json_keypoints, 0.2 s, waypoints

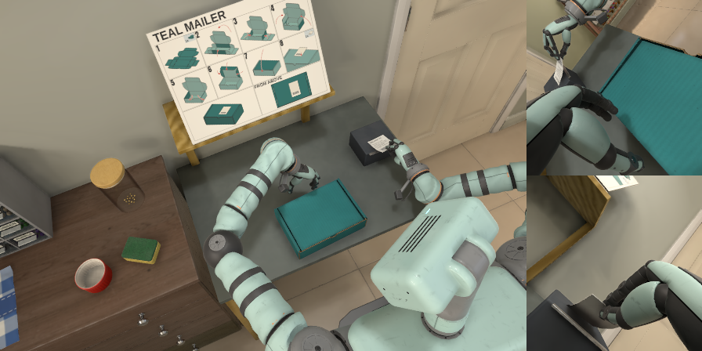R 590 -257 877, 82 1 -57, 57 0 82, 0, tips 12 33 104, 16 41 105, 3 43 105. L 565 56 889, 1 21 -98, 6 98 21, 60, tips 13 -3 105, 18 -76 105, 3 -76 105. Base. Camera 21 262 1876, 54 -10 -84, -35 -93 -12
{"right": {"points": [491.8, -258.1, 946.0, 584.4, -257.4, 869.1, 595.8, -257.3, 885.5], "thumb": [12.0, 33.0, 104.3], "index": [16.4, 40.8, 105.0], "middle": [3.1, 43.1, 105.2]}, "left": {"points": [563.2, 31.3, 1006.0, 567.3, 95.2, 896.9, 562.1, 17.0, 880.3], "thumb": [13.1, -3.1, 104.7], "index": [17.6, -75.9, 105.4], "middle": [3.2, -75.8, 105.3]}, "base": [0.0, 0.0, 0.000]}

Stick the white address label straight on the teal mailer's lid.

{"right": {"points": [487.0, -256.3, 970.9, 579.7, -255.6, 894.1, 591.1, -255.6, 910.5], "thumb": [13.7, 42.5, 101.3], "index": [16.7, 32.7, 101.5], "middle": [3.4, 40.2, 103.7]}, "left": {"points": [564.2, 30.6, 1005.6, 568.2, 94.5, 896.5, 563.0, 16.3, 879.9], "thumb": [13.2, -3.1, 104.8], "index": [17.5, -75.8, 105.4], "middle": [3.3, -76.4, 105.0]}, "base": [-0.3, 0.1, 0.000]}
